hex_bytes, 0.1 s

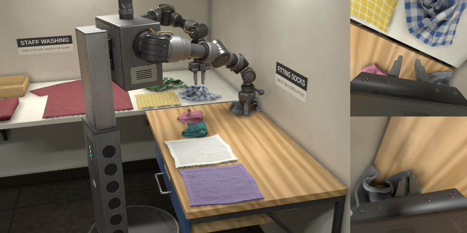R 352 793 2022, 0 100 0, -54 0 -84, 7. L 113 676 2213, 0 100 0, 92 0 40, 33. Base. Camera 1608, -1 37 93, 100 3 0

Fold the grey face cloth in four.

800800800800800800ED5800800800800800800B34800800800
